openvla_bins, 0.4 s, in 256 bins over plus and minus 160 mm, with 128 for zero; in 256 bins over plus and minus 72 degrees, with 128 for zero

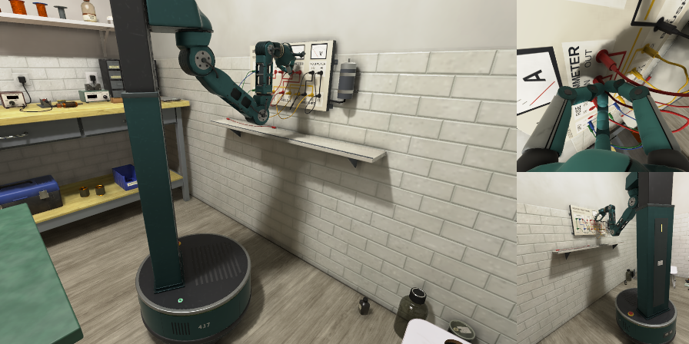R 154 -503 1307, 34 25 90, -67 74 5, 3, tips 0 -6 150, 10 6 152, -10 6 152. Base. Camera 1133, 1 -93 -37

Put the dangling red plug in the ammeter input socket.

123 128 121 128 128 128 0 128 127 128 134 131 131 122 131 131 128 128 128
